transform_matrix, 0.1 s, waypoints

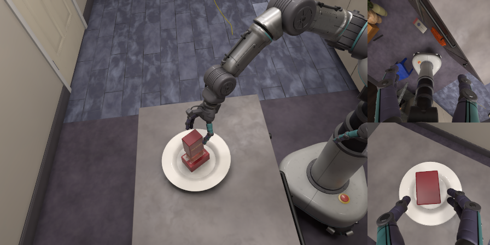R 478 -350 890, 49 -9 -87, -18 -98 0, 54, tips 0 -33 96, 8 32 97, -8 33 97. L 326 -1 960, 0 0 -100, 0 -100 0, 83, tips 0 50 96, 8 -49 97, -8 -49 97. Camera 758 -52 1524, -37 -45 -81, -66 74 -11
right matrix: 0.852 -0.182 0.491 0.478 -0.157 -0.983 -0.091 -0.350 0.500 0.000 -0.866 0.890; gripper: 0.054; thumb: 0.000 -0.033 0.096; index: 0.008 0.032 0.097; middle: -0.008 0.033 0.097
left matrix: 1.000 0.001 0.000 0.326 0.001 -1.000 0.000 -0.001 0.000 0.000 -1.000 0.960; gripper: 0.083; thumb: 0.000 0.050 0.096; index: 0.008 -0.049 0.097; middle: -0.008 -0.049 0.097

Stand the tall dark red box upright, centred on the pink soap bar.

right matrix: 0.851 -0.188 0.491 0.463 -0.166 -0.982 -0.089 -0.351 0.499 -0.006 -0.867 0.911; index: 0.008 0.033 0.097
left matrix: 1.000 0.001 0.001 0.326 0.001 -1.000 0.000 -0.001 0.001 0.000 -1.000 0.961
